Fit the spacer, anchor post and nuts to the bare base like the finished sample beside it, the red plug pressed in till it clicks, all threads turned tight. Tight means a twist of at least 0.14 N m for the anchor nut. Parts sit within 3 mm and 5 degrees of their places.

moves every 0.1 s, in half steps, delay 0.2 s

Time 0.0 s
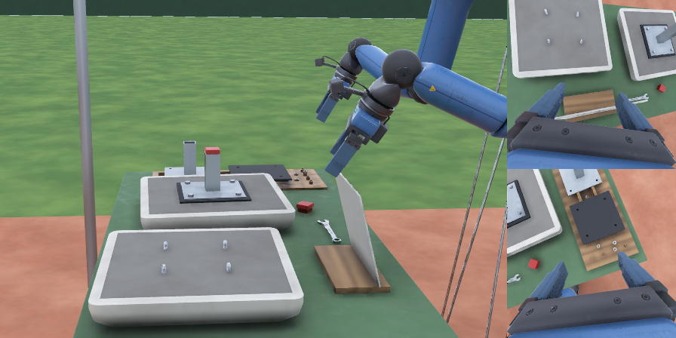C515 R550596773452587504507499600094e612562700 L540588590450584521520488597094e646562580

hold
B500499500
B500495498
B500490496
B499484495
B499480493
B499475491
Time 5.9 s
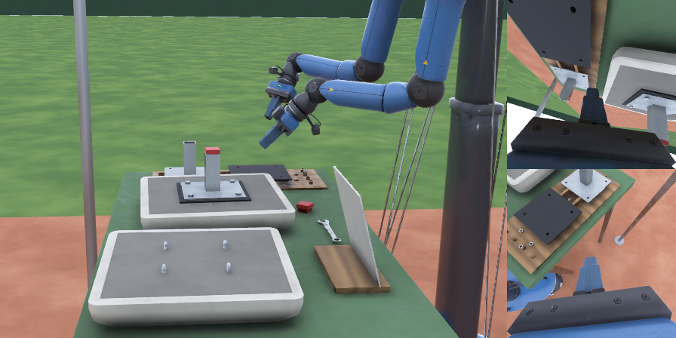C515 R508612847453578459417476550000e596563816 L506616754431572510486500401000e612564704

R467534415544478538500 L503532506423556511500
R478538417546484536500 L503532504422556507500
R491544424547488534500 L503536504423554505500
R504548438544492528500 L503538504427548504500
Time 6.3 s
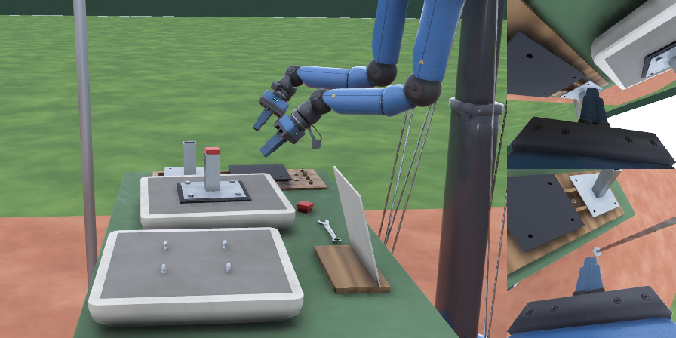C515 R499620828438573472422441520000e607565806 L506623755426568500450446432000e610564707

R510550459535496524500 L502534502441538501500
R508550480526498517500 L502530500457528498500
R505538495514500509500 L500526502477514498500
R502524500 L500524500494504499500
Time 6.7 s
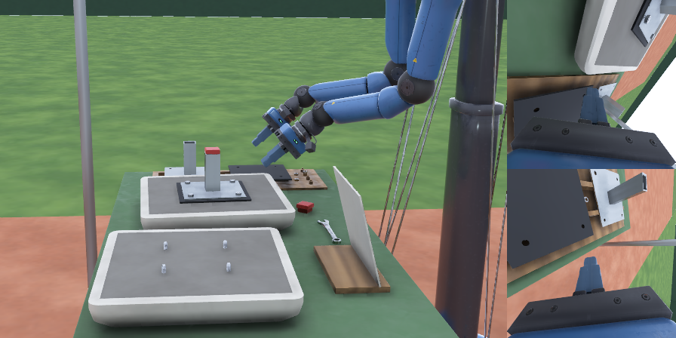C515 R500631816425566488434425496000e616564803 L507631756424565492437424486000e606563711

R500512502 L500516500
hold
hold
hold
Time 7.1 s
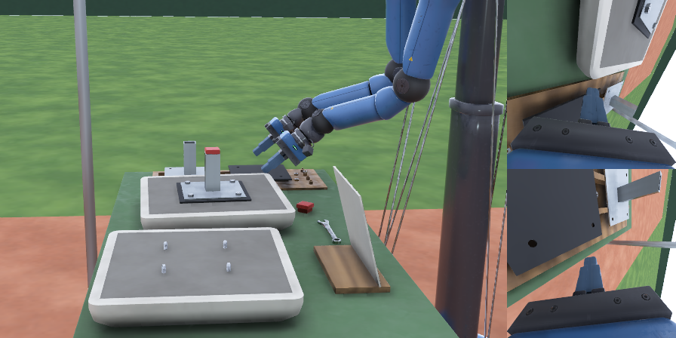C515 R500635816424564491436423493000e615564804 L507635756424564491436424493000e605562713

hold
R500516492 L499516504
R501532485 L498532509
R502534489502500500500 L497534507
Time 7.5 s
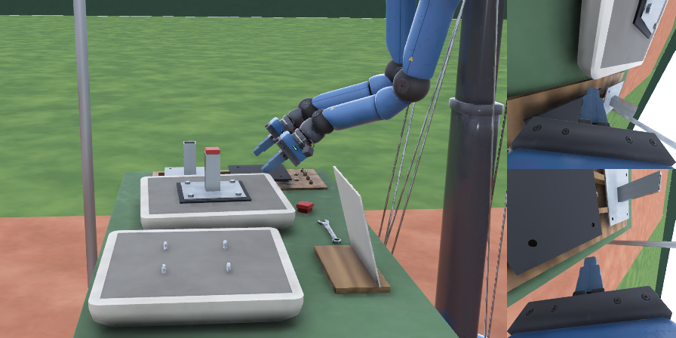C515 R500636815424564491436423493000e615564804 L507636756424564491436424493000e604562713

R501528496 L497528505
R501516494 L499516504
R502504491 L502504508
R502498489 L500498510
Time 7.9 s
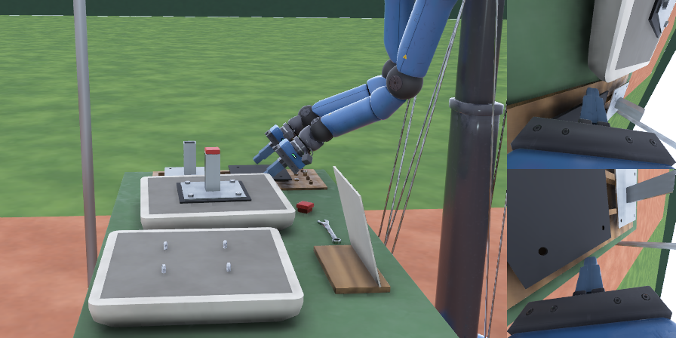C515 R500643813424564492436423492000e613565805 L506643757424564491436424493000e600560717

R502498489 L500498510
R500500490 L500500508
R500500490 L500500510
R502502491
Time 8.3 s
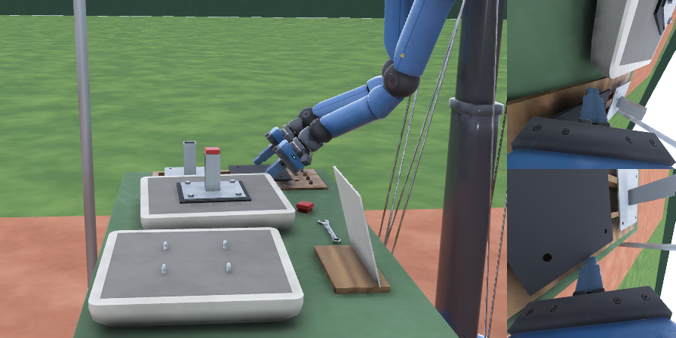C515 R501642811424564492436423492000e613564805 L506643759424564491436423493000e599560719

L498500511502502502500
hold
hold
R502492491 L496488511
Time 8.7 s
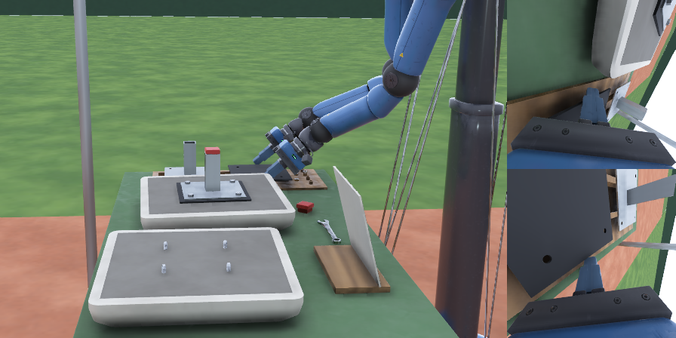C515 R500642811423564493437423492000e614564805 L507643759424564490437423493000e599560719

R502476489 L496472509
R499448486 L493440505
R500424478 L493418497
R494414456498498498500 L489406476
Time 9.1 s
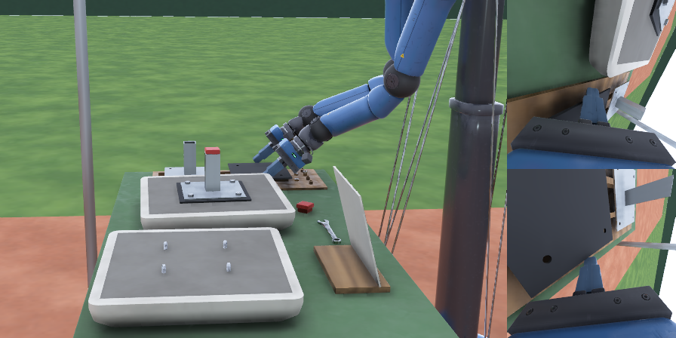C515 R500638811424564493436423492000e616564804 L506639759424564490436423493000e602561716

R490414437 L483408456
R484422420 L478416439
R482434408 L476426427
R481442402 L476434421
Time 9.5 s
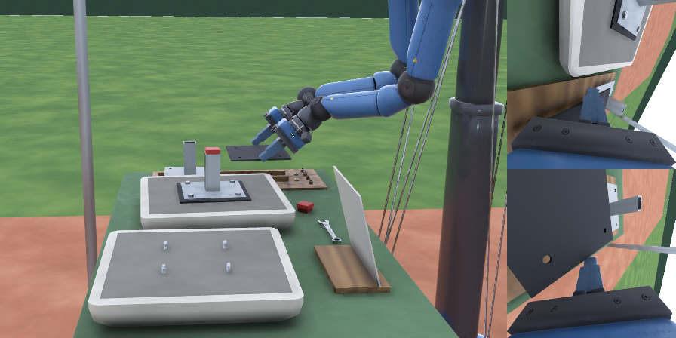C515 R498620802424564493436423492000e620564806 L504621750424565490436424493000e610564706

R482446398 L480440416
R484448395 L481446414
R485452391 L483450412
R486456389 L482452408
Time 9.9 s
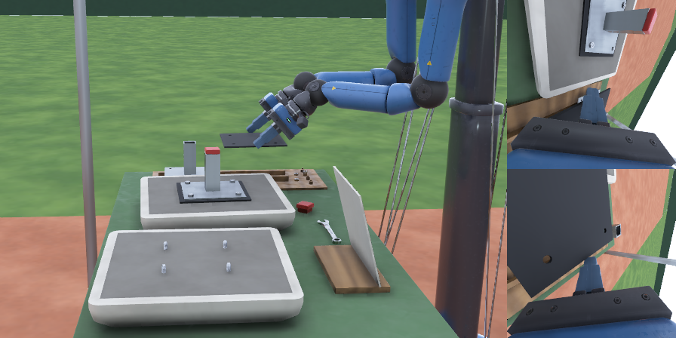C515 R494608782424565494436424492000e614564808 L500608730424565490436424493000e617565700

R486460387 L482456406
R484464387 L482462406
R484468387 L484468405
R486474385 L483474403
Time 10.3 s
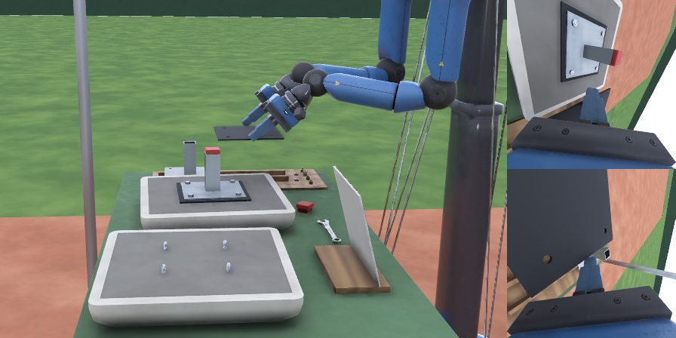C515 R491599761424565494436424492000e603565803 L497599708424565490436424493000e620565699

R487482382 L483480401
R487492391 L484490409
R489498400 L487500421
R492504426 L491504445
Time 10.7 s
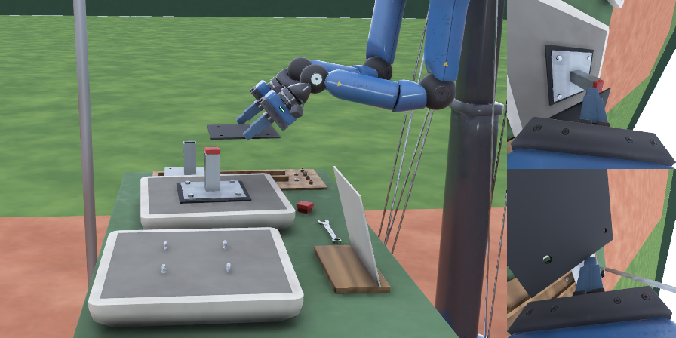C515 R487595738424564494436424492000e592562792 L493595686424564490436423493000e617565698

R497504452 L494506469
R501502473 L497504493
hold
hold
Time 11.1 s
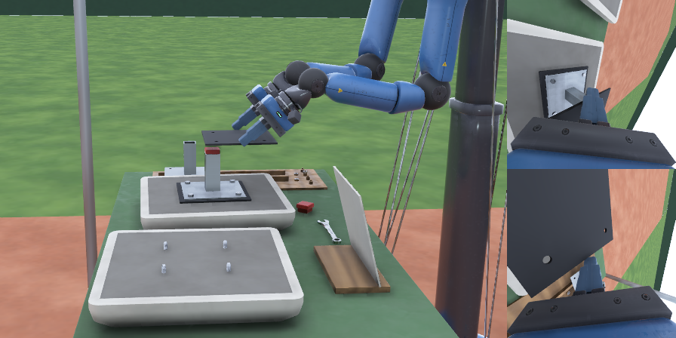C515 R485597726424565494436424492000e587560786 L491597674424564490436423493000e614565697

hold
L500498508
B501503500
B503510500
